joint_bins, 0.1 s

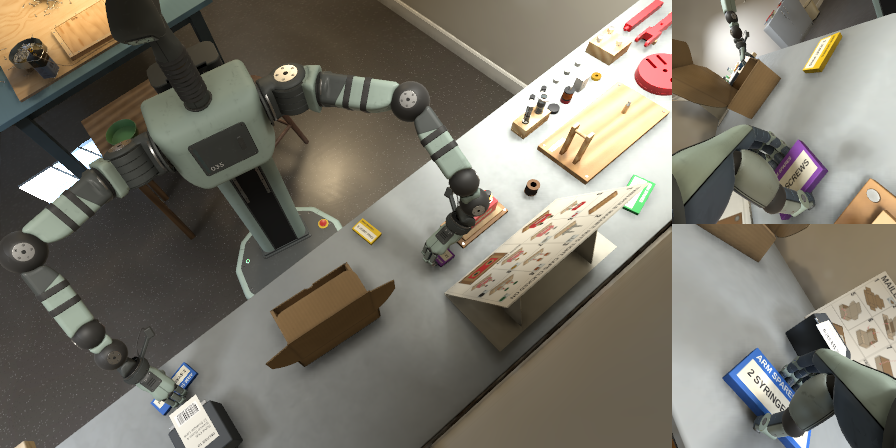R joints 119 60 16 92 3 -8 -83, 506 -385 12, 3 -1 -100, 88 47 2, 45, tips 11 4 104, 17 61 105, 3 62 105, -11 62 102. L joints 95 54 51 60 39 -53 -149, 500 381 11, 4 -1 -100, -13 99 -1, 46, tips 11 -3 104, 18 -62 105, 3 -62 105, -11 -62 102. Torso joints 774. Base. Camera 903 73 1170, -47 8 -88, 43 89 -15

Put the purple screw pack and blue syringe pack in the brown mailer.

133 129 126 131 130 128 128 96 128 128 128 128 128 128 128 128 128 128 128 128 131 130 128 132 130 129 128 96 128 127 128 129 129 128 128 128 128 128 128 128 128 128 128 128
